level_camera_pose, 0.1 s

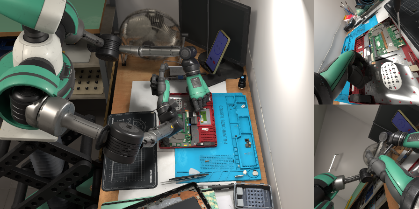R -108 1036 1268, -81 -28 52, 56 -11 82, 0, tips 54 100 77, 23 46 56, 5 44 53, -12 42 47, -29 41 46. L 75 1236 1296, 1 100 -1, -29 2 96, 1, tips 18 -35 107, 18 -58 108, 6 -43 74, -10 -40 66, -22 -39 60. Base. Camera 1246, -4 68 73, 100 6 0
R473759567419472552556489582000t500500500i500500500m500500500r500500500l500500500 L519809574501600499471502596001t500500500i500500500m500500500r500500500l500500500 B500500500

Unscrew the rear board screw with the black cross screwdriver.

R473760565413470540544489589000t501500500i500502499m500503499r500502499l499501500 L519811574500600500471500596001t500500499i499498502
